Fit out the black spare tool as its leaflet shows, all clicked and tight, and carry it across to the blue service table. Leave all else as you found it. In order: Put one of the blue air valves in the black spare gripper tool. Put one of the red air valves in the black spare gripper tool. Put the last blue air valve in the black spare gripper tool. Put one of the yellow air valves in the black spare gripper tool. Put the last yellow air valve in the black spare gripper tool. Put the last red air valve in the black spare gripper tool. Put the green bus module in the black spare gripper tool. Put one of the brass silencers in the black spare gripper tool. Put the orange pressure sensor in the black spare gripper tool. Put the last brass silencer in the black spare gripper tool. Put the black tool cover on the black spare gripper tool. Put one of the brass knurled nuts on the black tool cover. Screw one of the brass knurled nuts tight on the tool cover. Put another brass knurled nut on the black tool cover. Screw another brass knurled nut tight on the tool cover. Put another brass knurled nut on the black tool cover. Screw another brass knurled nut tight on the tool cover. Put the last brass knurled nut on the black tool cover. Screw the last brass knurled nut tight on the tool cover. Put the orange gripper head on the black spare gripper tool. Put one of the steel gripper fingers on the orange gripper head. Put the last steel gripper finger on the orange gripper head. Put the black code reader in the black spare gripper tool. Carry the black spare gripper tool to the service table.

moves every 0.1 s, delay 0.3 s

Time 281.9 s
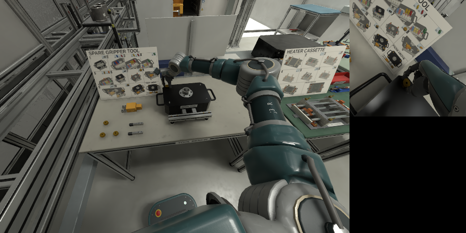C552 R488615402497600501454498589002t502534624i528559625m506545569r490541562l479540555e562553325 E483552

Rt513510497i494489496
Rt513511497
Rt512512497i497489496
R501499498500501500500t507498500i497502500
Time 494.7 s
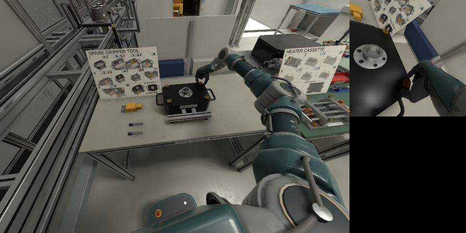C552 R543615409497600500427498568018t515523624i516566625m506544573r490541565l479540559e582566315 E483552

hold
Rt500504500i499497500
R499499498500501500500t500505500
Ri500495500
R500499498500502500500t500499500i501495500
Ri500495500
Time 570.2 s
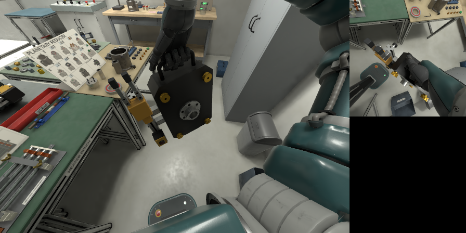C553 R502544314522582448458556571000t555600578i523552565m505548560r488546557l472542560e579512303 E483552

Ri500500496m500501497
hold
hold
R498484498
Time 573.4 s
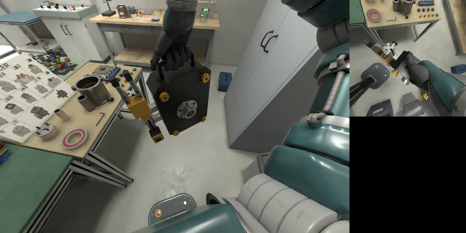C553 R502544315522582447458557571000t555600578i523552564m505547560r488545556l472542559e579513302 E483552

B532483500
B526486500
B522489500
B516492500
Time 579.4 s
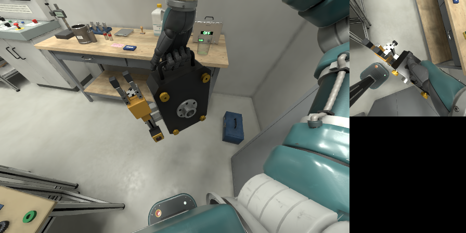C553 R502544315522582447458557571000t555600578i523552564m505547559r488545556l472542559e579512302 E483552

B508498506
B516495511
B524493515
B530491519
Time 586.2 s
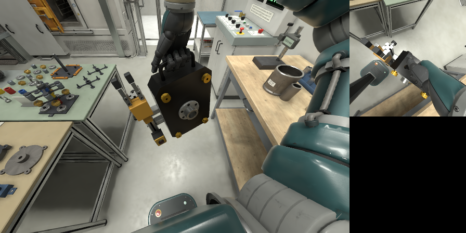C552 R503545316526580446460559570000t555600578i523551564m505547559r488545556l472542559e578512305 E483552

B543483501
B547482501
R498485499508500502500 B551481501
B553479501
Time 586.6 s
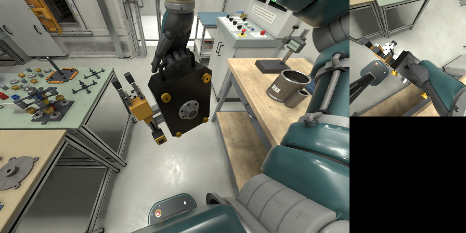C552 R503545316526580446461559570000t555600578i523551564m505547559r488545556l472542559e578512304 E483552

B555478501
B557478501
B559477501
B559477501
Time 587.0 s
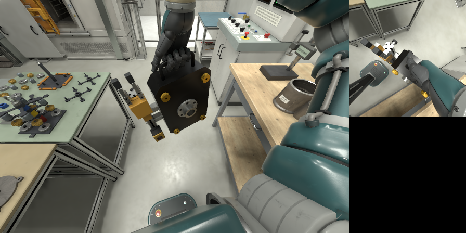C552 R503545316525581447460559570000t555600578i523551564m505547559r488545556l472542559e579512302 E483552

B559477501
B558478501
B557478501
B555479501
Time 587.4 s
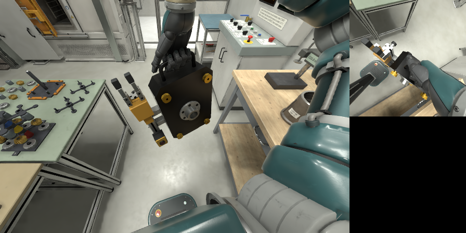C552 R503545315525581447460559570000t555600578i523551564m505547559r488545556l472542559e578512302 E483552

B552480501
B549481501
B545482501
B541484500
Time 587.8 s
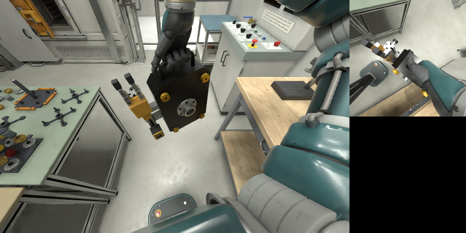C553 R503545315525581447460559570000t555600578i523551564m505547559r488545556l472542559e579512302 E483552

B536486500
R496486500508500503500 B531488501
B526490501
B521492501
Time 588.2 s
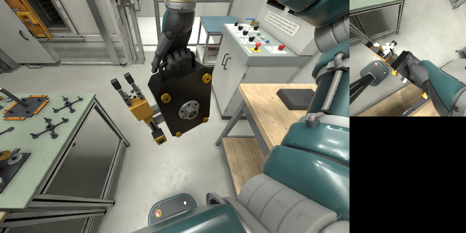C553 R503545315525581446460559570000t555600578i523551564m505547559r488545556l472542559e578512303 E483552

B515494500
B509496500
B504498500
B504499500
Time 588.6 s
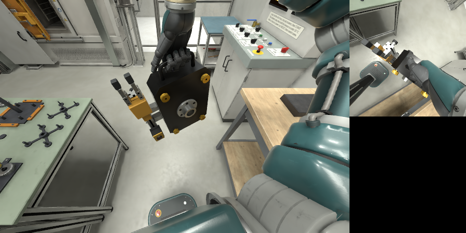C553 R503545315524581447460558571000t555600578i523551564m505547559r488545556l472542559e579512303 E483552

R498485498 B508497500
B515495500
B522492500
B528490500
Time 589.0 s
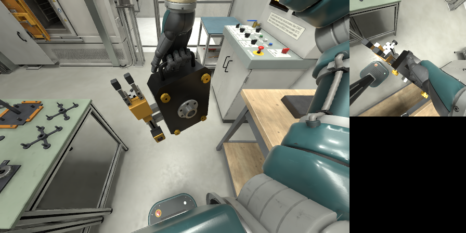C552 R503545315524581447460558571000t555600578i523551564m505547559r488545556l472542559e579512305 E483552

B533488500
B537486501
B542485501
B546483500
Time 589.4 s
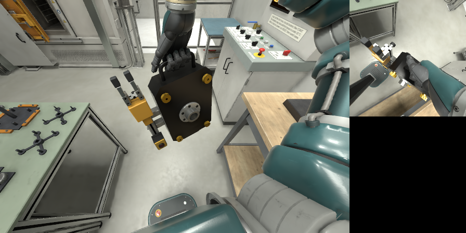C552 R503545316524581447460558571000t555600578i523551563m505547559r488545556l472542559e579513304 E483552

B549482500
B551481500
B554480500
B556479500
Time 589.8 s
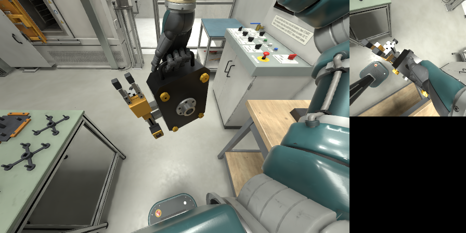C552 R503545316524581447460558571000t555600578i523551564m505547559r488545556l472542559e579513303 E483552

B558479500
B559479500
B559478500
B558478501
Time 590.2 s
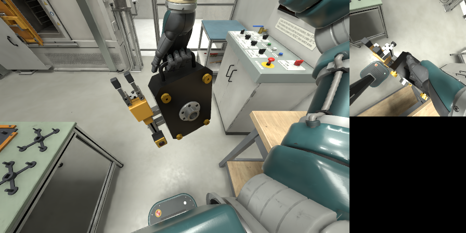C552 R503545315524581447460558571000t555600578i523551564m505547559r488545556l472542559e579513302 E483552

B557479501
B555480500
B553481500
B549482500
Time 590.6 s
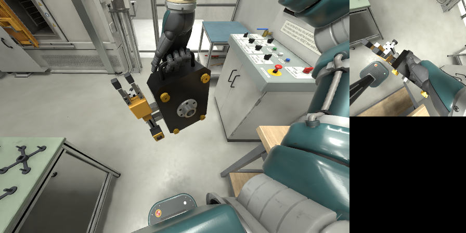C553 R503545315524581447460558571000t555600578i523551564m505547559r488545556l472542559e579512302 E483552

B546483500
B542484500
B538486500
B533488501
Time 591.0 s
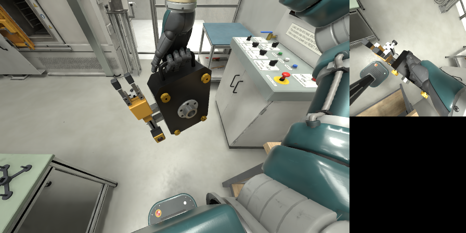C553 R503545315524581447460558571000t555600578i523551564m505547559r488545556l472542559e579512302 E483552

B528490501
B523492500
B517494500
B511496500
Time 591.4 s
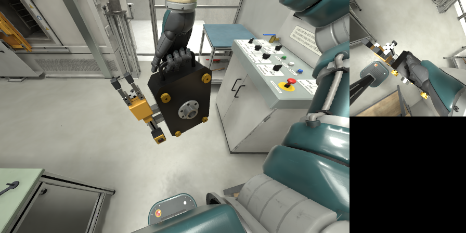C553 R503545315524581447460558571000t555600578i523551564m505547559r488545556l472542559e579512303 E483552

hold
B503499499
B506498499
B513496499
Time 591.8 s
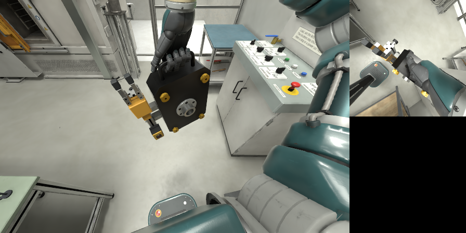C553 R503545315524581447460558571000t555600578i523551564m505547559r488545556l472542559e579512304 E483552

B520494499
B526492499
B531490499
B535488499
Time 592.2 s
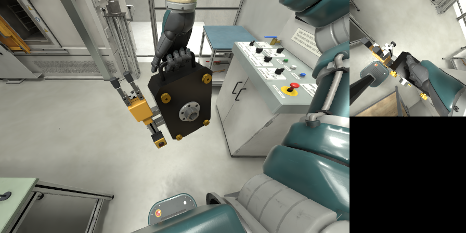C552 R503545315524581447460558571000t555600578i523551563m505547559r488545556l472542559e579513306 E483552

B540487498
B544486498
B548485498
B550484498
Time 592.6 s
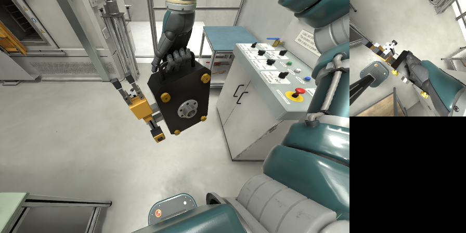C552 R503545316524581447460558571000t555600578i523551564m505547559r488545556l472542559e579513303 E483552

B553483497
B555482497
B558482497
B559482497
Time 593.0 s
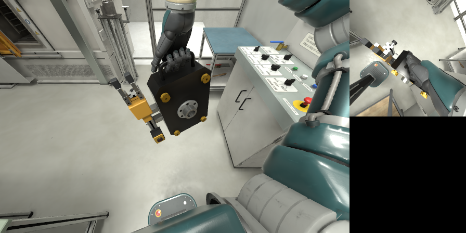C552 R503545315524581447460558571000t555600578i523551564m505547559r488545556l472542559e579513303 E483552

B559482497
B558481498
R497485499507499502500 B557481498
B556482497
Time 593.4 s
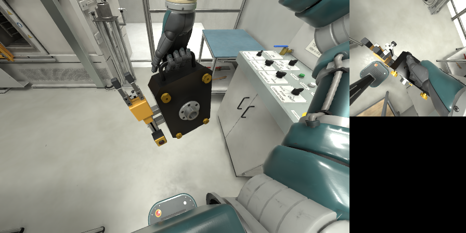C552 R503545316524581447460558571000t555600578i523551564m505547559r488545556l472542559e579513302 E483552

B554483497
B551484497
B548485498
B545486498
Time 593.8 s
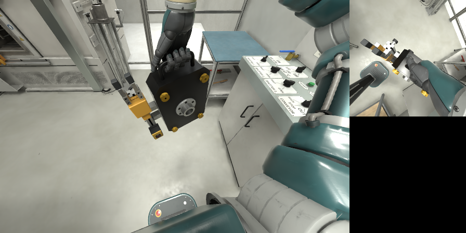C553 R503545315524581447459558570000t555600578i523551564m505547559r488545556l472542559e579512302 E483552

B541487498
B536488498
B531490498
B526492499
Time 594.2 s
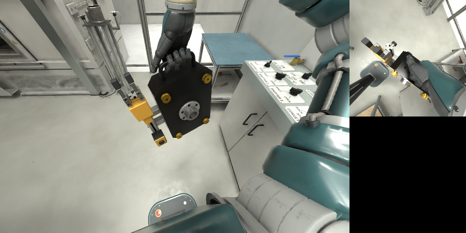C552 R503545315524581447459558570000t555600578i523551564m505547559r488545556l472542559e579513303 E483552

B521494499
B515496500
B508497499
B503499499
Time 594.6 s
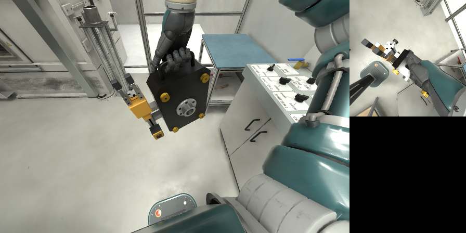C553 R503545315524581447459558570000t555600578i523551564m505547559r488545556l472542559e579512303 E483552

B503499498
B508499497
B515498495
B522497493
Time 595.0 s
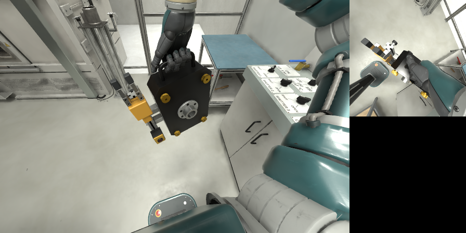C553 R503545315524581447459558570000t555600578i523551564m505547559r488545556l472542559e579512305 E483552

B527497491
B532496489
B536495487
B541494486
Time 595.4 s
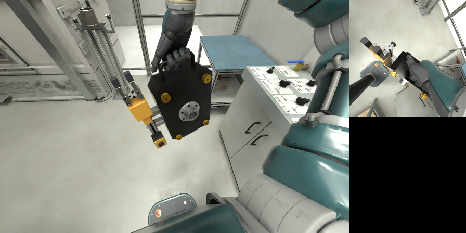C552 R503545316524581447459558570000t555600578i523551563m505547559r488545556l472542559e579513305 E483552

B544494484
B548493482
B551493481
B554492481
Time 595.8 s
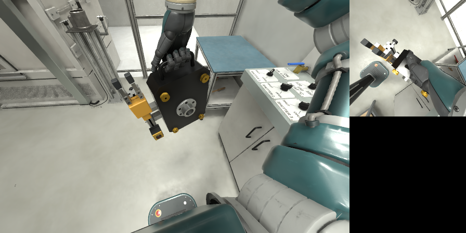C552 R503545316524581447459558570000t555600578i523551564m505547559r488545556l472542559e579513304 E483552

B555492480
B557492479
B558492479
B559492479
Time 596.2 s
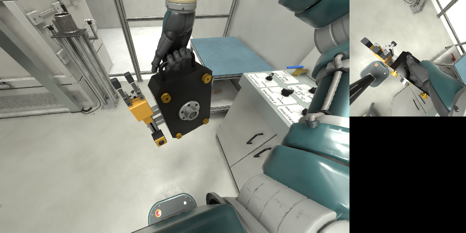C552 R503545315524581447459558570000t555600578i523551564m505547559r488545556l472542559e579513303 E483552

R497485500507500502500 B558491479
B558492479
B556492480
B554492480
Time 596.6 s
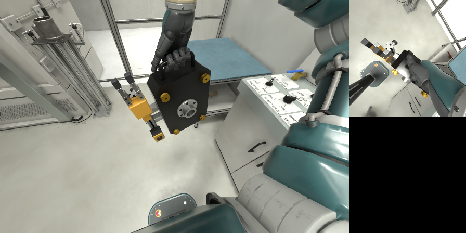C553 R503545316524581447459558570000t555600578i523551564m505547559r488545556l472542559e579513303 E483552

B551492481
B549493482
B545494484
B541495486
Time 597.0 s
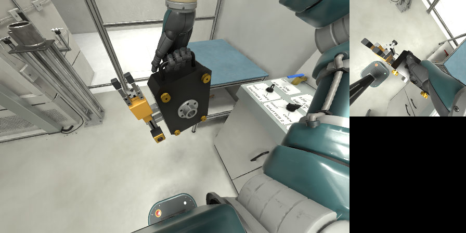C553 R503545315524581446459559570000t555600578i523551564m505547559r488545556l472542559e579513303 E483552

B537495487
B532496488
B527496490
B522497492
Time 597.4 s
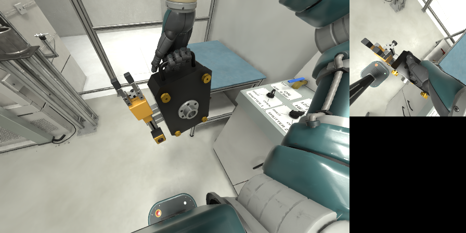C553 R503545315524581446460558570000t555600578i523551564m505547559r488545556l472542559e579512303 E483552

B516498494
B510499496
hold
B504501499
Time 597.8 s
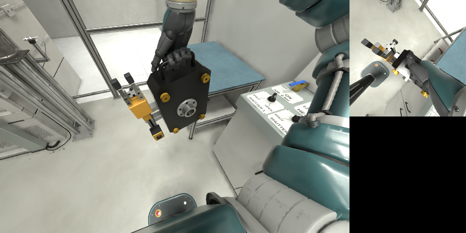C553 R503545315524581447459558570000t555600578i523551564m505547559r488545556l472542559e579512304 E483552

B507502496
B514504492
B520505489
B526507486
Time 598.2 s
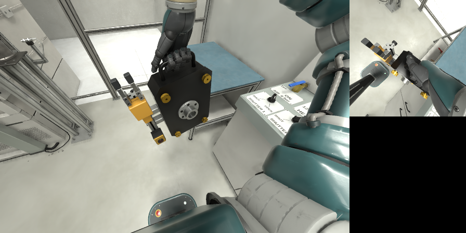C552 R503545315524581447459558570000t555600578i523551564m505547559r488545556l472542559e579513305 E483552

B531508483
B536510479
B540511477
B544512474
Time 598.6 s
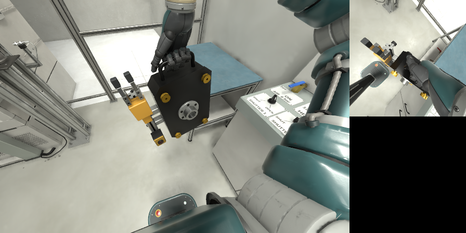C552 R503545316524581447459558570000t555600578i523551564m505547559r488545556l472542559e579513305 E483552

B548513472
B552514470
B554514469
B556514468
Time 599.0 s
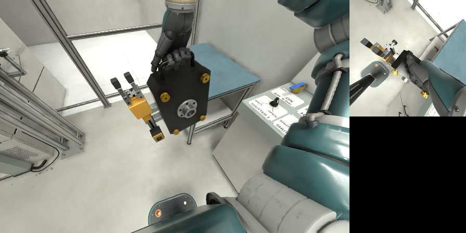C552 R503545316524581447459558570000t555600578i523551564m505547559r488545556l472542559e580513304 E483552

B558515467
B559515467
B559515466
B558515467
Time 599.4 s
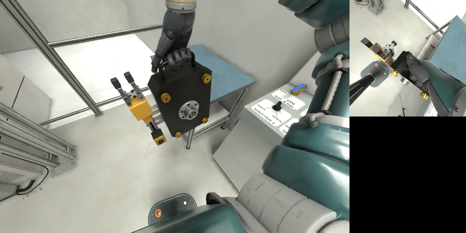C552 R503545315524581447459558570000t555600578i523551564m505547559r488545556l472542559e580513304 E483552

B557515467
B556515468
B554514469
B551513471
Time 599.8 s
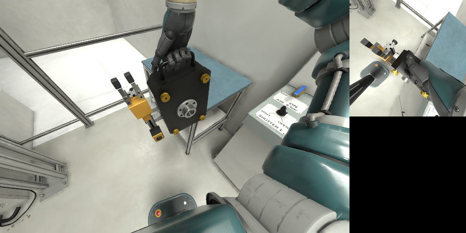C553 R503545315524581447459558570000t555600578i523551564m505547559r488545556l472542559e580513303 E483552

B547512473
B543512475
B539511477
B534509480
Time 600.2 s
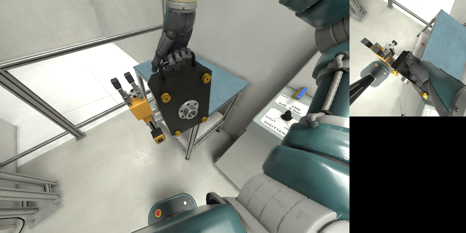C553 R503545315524581447460559570000t555600578i523551564m505547559r488545556l472542559e580513303 E483552

B529508483
B523507487
B518505490
B512503493
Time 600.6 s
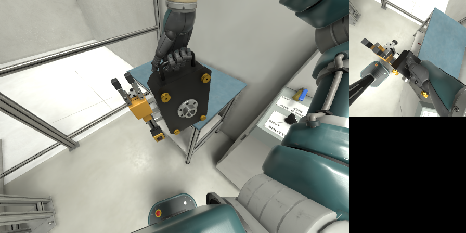C553 R503545315524581447460558570000t555600578i523551564m505547559r488545556l472542559e580513304 E483552

hold
hold
hold
hold
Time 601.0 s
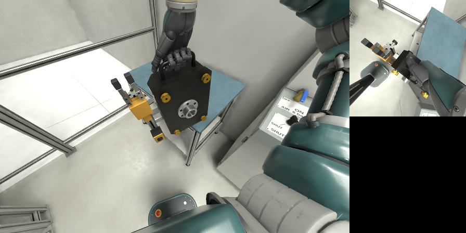C553 R503545315524581446459558570000t555600578i523551564m505547559r488545556l472542559e580513304 E483552

hold
R497488502
B503502498
R498487500507500501500 B510506492
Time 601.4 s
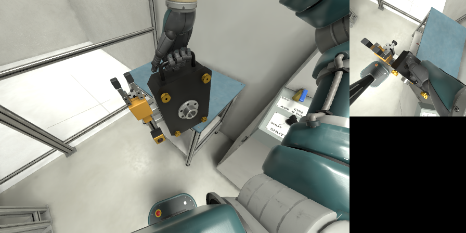C552 R503545315524581447459558570000t555600578i523551564m505547559r488545556l472542559e579513305 E483552

B520512485
B530518478
B538523472
B545526467
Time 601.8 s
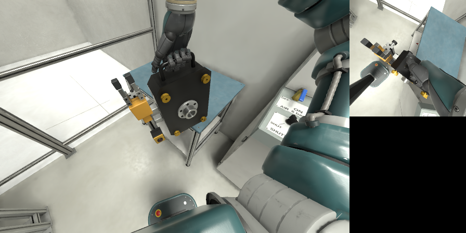C552 R503545316524581447459558570000t555600578i523551564m505547559r488545556l472542559e579513306 E483552

B550529463
R499485500507500503500 B554531460
B555532459
B555531459
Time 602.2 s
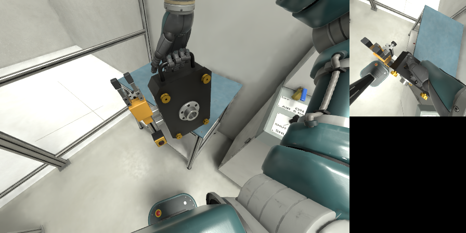C552 R503545316525581446460559570000t555600578i523551564m505547559r488545556l472542559e579513305 E483552

B552529461
B548527464
B541524468
R498485498507500503500 B534520474
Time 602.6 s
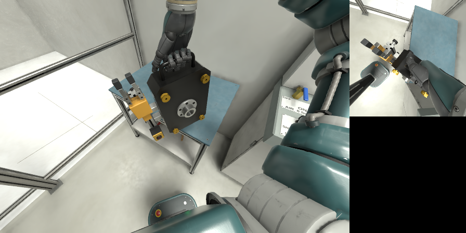C553 R503545316524581446460559570000t555600578i523551564m505547559r488545556l472542559e581513304 E483552

B525515480
B516510488
B508505494
B506506495
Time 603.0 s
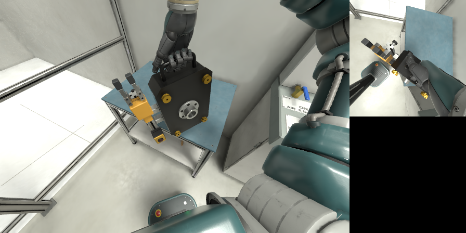C553 R504545315524581446459559570000t555600578i523551564m505547559r488545556l472542559e581513304 E483552

B510513489
R496486500 B519524479
B529534471
R492487502507500501500 B537541465
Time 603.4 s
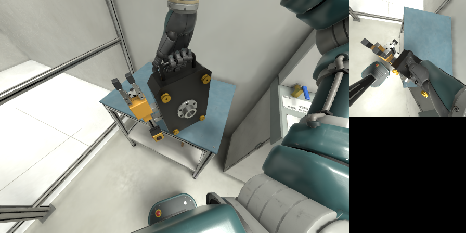C552 R503545315523581446459558570000t555600578i523551564m505547559r488545556l472542559e580513305 E483552

B542547461
B545550457
B546552455
R499485501507499503500l500500498 B545550455
